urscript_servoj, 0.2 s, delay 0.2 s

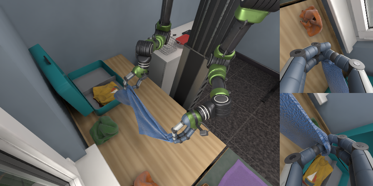R joints -29 -9 121 7 -92 48, 489 -38 337, 79 0 -62, 56 -42 71, 0, tips 0 -6 141, 12 10 145, -12 6 143. L joints 34 -20 120 69 -56 91, 486 327 338, 67 1 -74, 65 -49 58, 0, tips 0 0 140, 12 0 143, -12 -2 144. Torso joints 842. Base. Camera 773 421 942, -41 -49 -77, -80 60 3
servoj([-0.5100, -0.1505, 2.1184, 0.1195, -1.6136, 0.8379]) # right
rq_move(255) # right
set_thumb([0.000, -0.006, 0.141]) # right
set_index([0.012, 0.010, 0.145]) # right
set_middle([-0.012, 0.006, 0.143]) # right
servoj([0.5850, -0.3474, 2.0990, 1.1983, -0.9762, 1.5850]) # left
rq_move(255) # left
set_thumb([0.000, 0.000, 0.140]) # left
set_index([0.012, 0.000, 0.143]) # left
set_middle([-0.012, -0.002, 0.144]) # left
set_torso([0.842])
set_base([0.000, 0.000, 0.0000])

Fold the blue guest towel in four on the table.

servoj([-0.5093, -0.1521, 2.1106, 0.1255, -1.6041, 0.8382]) # right
set_thumb([0.000, 0.015, 0.128]) # right
set_index([0.012, -0.012, 0.134]) # right
set_middle([-0.012, -0.011, 0.134]) # right
servoj([0.5769, -0.3505, 2.1059, 1.1924, -0.9699, 1.5925]) # left
set_thumb([0.000, -0.019, 0.127]) # left
set_index([0.012, 0.016, 0.133]) # left
set_middle([-0.012, 0.017, 0.133]) # left
set_base([0.000, 0.000, 0.0001])
